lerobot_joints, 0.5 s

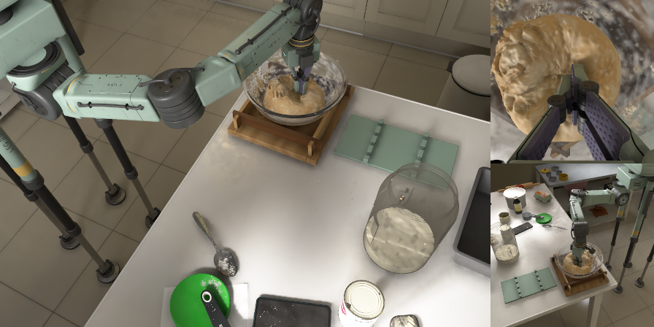R joints -9 102 -89 73 101 -95 120, 648 443 94, 1 0 -100, 60 80 1, 0. Torso joints 588. Base. Camera 1069 -302 912, -39 45 -81, 81 58 -6
{"j1.pos": -9.2, "j2.pos": 102.1, "j3.pos": -88.6, "j4.pos": 73.0, "j5.pos": 100.8, "j6.pos": -94.5, "j7.pos": 119.9, "grip.pos": 0, "t1.pos": 587.7, "forward.pos": 0.0, "left.pos": 0.0, "turn_left.pos": 0.0}

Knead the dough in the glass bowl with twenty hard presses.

{"j1.pos": -9.3, "j2.pos": 102.6, "j3.pos": -87.5, "j4.pos": 71.9, "j5.pos": 101.1, "j6.pos": -96.2, "j7.pos": 119.3, "grip.pos": 0, "t1.pos": 585.7, "forward.pos": 0.0, "left.pos": 0.0, "turn_left.pos": 0.0}
